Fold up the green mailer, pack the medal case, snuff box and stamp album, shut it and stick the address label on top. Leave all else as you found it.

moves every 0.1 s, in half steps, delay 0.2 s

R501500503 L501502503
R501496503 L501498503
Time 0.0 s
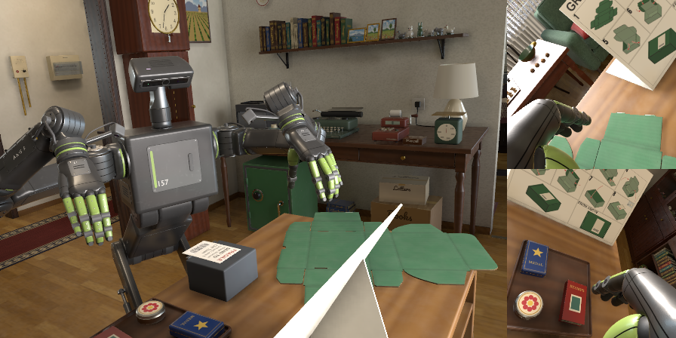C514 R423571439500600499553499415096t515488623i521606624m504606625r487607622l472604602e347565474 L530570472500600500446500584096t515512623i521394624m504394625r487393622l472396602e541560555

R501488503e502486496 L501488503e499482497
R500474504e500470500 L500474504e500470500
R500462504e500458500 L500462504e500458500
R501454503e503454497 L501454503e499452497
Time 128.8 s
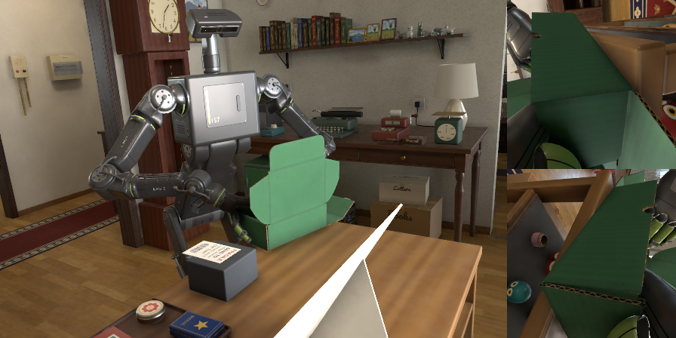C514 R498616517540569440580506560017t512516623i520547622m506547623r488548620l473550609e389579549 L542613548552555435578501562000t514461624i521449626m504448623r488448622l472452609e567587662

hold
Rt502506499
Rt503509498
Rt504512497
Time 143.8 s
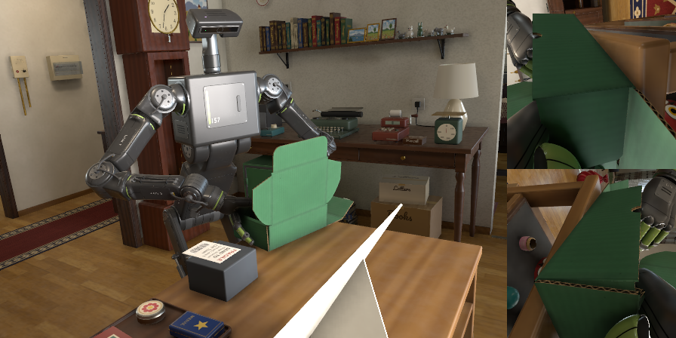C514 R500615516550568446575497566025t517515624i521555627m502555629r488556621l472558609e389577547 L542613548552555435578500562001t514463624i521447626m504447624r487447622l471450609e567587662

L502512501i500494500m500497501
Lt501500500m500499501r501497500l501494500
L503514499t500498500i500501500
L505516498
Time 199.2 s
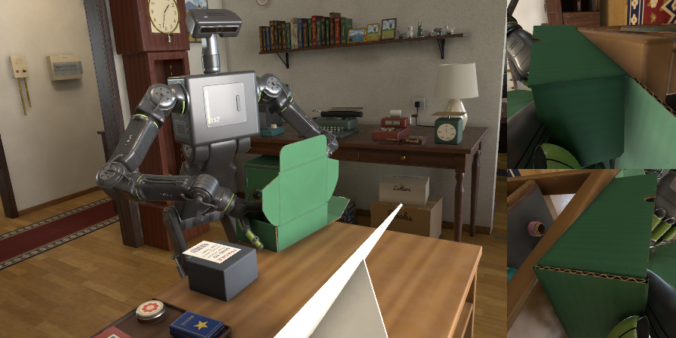C514 R506617509548570447570505571022t510510624i519546621m506547618r488546615l475551605e398577542 L543615546549562438579500562000t516460623i521448625m505450624r487452621l473452609e569585658

hold
hold
hold
hold
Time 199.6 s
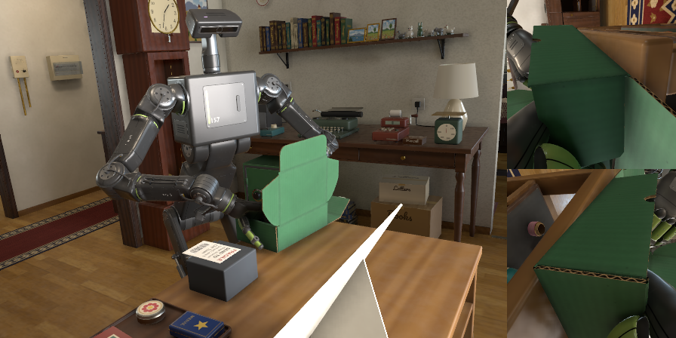C514 R506617509548570447570505571022t510510624i519546621m506547618r488546615l475551605e398577542 L543615546549561438579500562000t516460623i521448625m505450624r487452621l473452609e569585658

hold
hold
R498524499t505517500i502510504m498511507r500510506l497504504 L504522502t503472486i498519491m500506497r501504498
R499508502t506525498i502506503m498509506r500509506 L504520502t503476489i498517493m499505498
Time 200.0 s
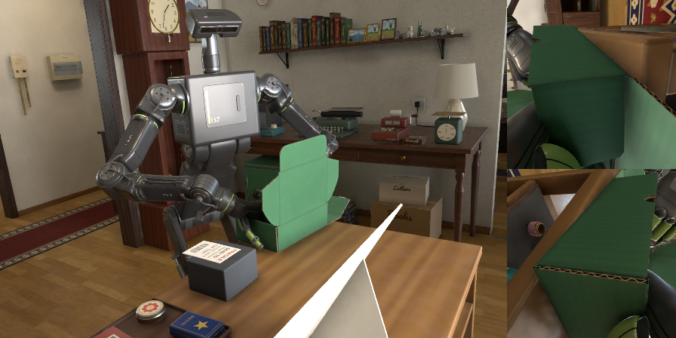C514 R506617509548570447570505571022t510510624i519546621m506547618r488546615l475551605e398577542 L543615546549561438579500562000t516460623i521448625m505450624r487452621l473452609e569585658

R501500503t505529495i501501500m499505503 L506518502t502478490i498516493m499504498r501503499l500501500
R502494505t503521495i500498499m500499499r500501501 Lt502480491i497515493m500503498l499500500
R502494505 Lt500481492i494514494r500502499
R500498504 Lt499482493m500502499l500499500
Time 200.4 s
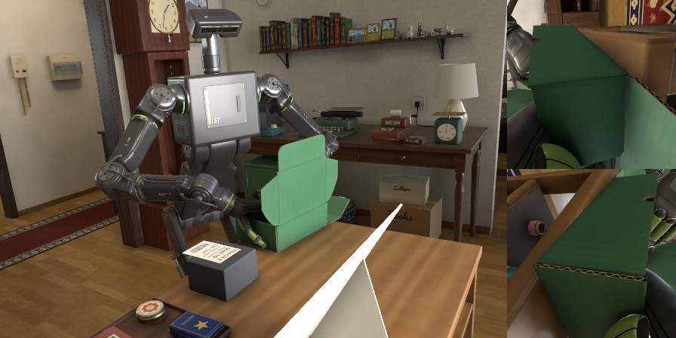C514 R506616509548569446570506571010t515528623i521551623m504555624r488554621l472555609e397577542 L543615546549562438579500562000t517461623i525448626m504450624r488453621l473452609e569585659

R496500500r500499500 Lt500483494m500503499l501500500
R494500498 Lt500484494i502514495
R494500498t500516495i500495499m500497500l500499500
R497500501i500492498m500496500r500499500l500496500 L508516501
